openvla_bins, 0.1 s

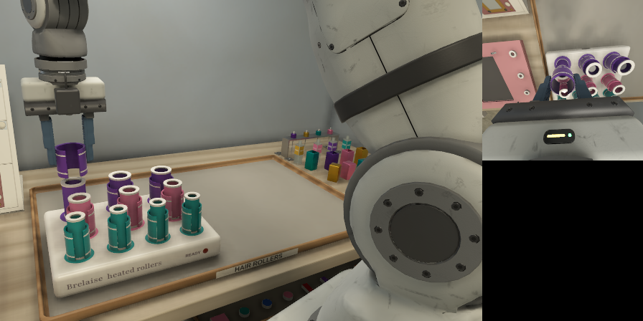R -276 -10 592, -7 93 36, 86 -12 49, 44. Camera 376, 7 -93 -35

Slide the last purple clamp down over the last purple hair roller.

128 130 128 128 128 128 83
